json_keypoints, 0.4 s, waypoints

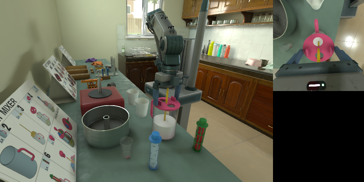R 394 430 182, 0 0 -100, -100 -7 0, 110. Base. Camera 769 861 447, -43 -82 -38, -89 46 1
{"arm": {"points": [393.9, 429.6, 302.2, 458.9, 433.8, 182.3, 329.3, 425.3, 182.0]}, "base": [0.0, 0.0, 0.000]}

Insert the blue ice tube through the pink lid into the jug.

{"arm": {"points": [393.9, 430.7, 317.3, 459.2, 435.6, 197.7, 329.8, 424.8, 197.0]}}
